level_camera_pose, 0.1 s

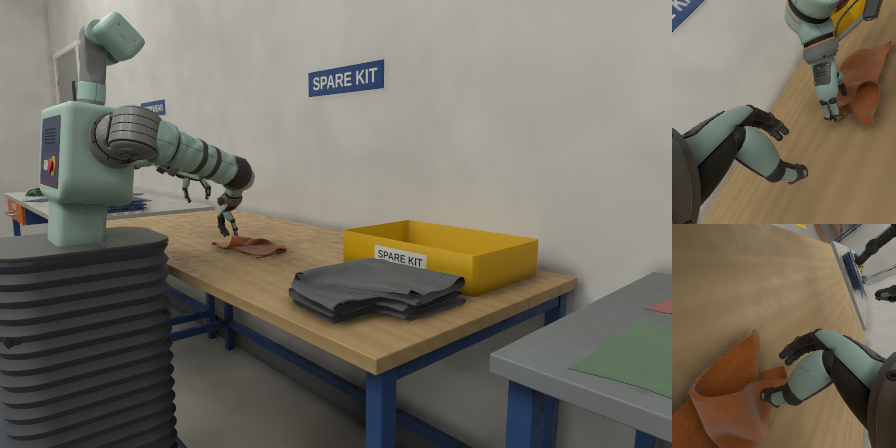R -367 302 1672, 24 97 2, -72 16 67, 47, tips 13 9 104, 18 69 105, 4 69 105. L -498 188 1754, 17 98 4, -95 17 -24, 49, tips 13 -9 104, 18 -70 105, 4 -70 105. Base. Camera 349, 0 16 99, 100 0 0
R408575668524597502428516567047t500500500i500500500m500500500 L376547688517598504405517476049t500500500i500500500m500500500 B500500500

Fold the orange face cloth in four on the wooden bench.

R407570669522598502429514569047t500499500
